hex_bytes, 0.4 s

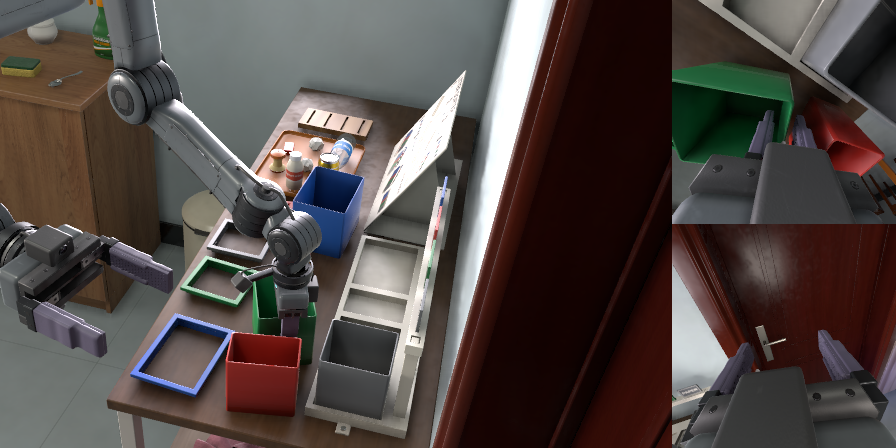R -162 510 529, 90 4 -44, -44 0 -90, 94. L -6 923 924, -1 100 0, 15 0 -99, 29. Base. Camera 1797, 5 59 80, 100 -9 0

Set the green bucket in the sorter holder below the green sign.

8008008008008008000007FE7FE8067ED810800FF9800800800
